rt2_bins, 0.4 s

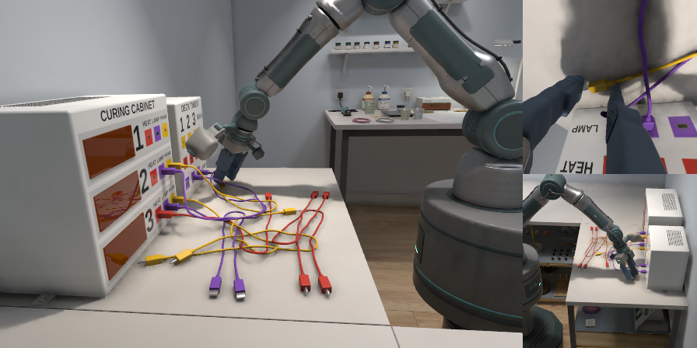R 694 172 27, 48 2 -88, 11 99 8, 37. Base. Camera 164 904 314, 45 -84 -30, -88 -47 -3

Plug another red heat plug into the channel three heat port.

0 127 127 121 127 126 128 150 128 128 128
